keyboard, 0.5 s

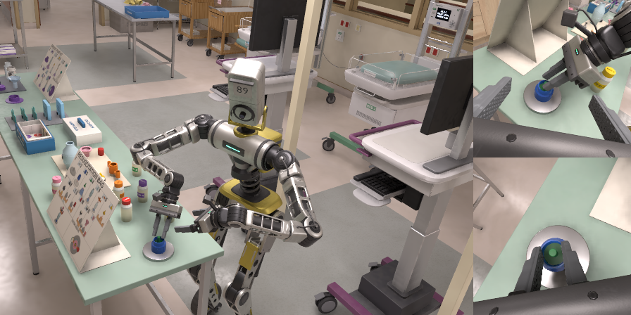R -183 1077 1385, -17 81 -56, -96 0 28, 26. L -79 968 1333, -80 45 40, 45 0 89, 108. Base. Camera 1159, 5 46 88, 100 -10 0

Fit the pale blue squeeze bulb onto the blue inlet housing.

R> a53 r38 w73 e10 L> a7 f19 w3 x28
